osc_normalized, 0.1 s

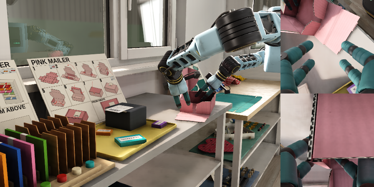R 460 -147 39, 63 12 -77, -18 98 0, 24, tips 19 -20 132, 19 20 131, -19 20 131, -19 -21 131. L 389 224 105, 15 -72 -68, -57 50 -66, 45, tips 18 30 131, 19 -31 131, -19 -31 131, -19 31 131. Base. Camera -120 1267 344, 55 -81 -19, -83 -56 0

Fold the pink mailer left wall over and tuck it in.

[0.000, 0.000, 0.000, 0.000, 0.000, 0.000, 0.57, 0.000, 0.000, 0.000, 0.000, 0.000, 0.000, 0.000, 0.000, 0.000, 0.000, 0.000, 0.000, 0.014, 0.020, -0.019, 0.014, -0.139, -0.130, 0.20, 0.000, 0.000, 0.000, 0.000, 0.000, 0.000, 0.000, 0.000, 0.000, 0.000, 0.000, 0.000, 0.000, 0.000, 0.000]
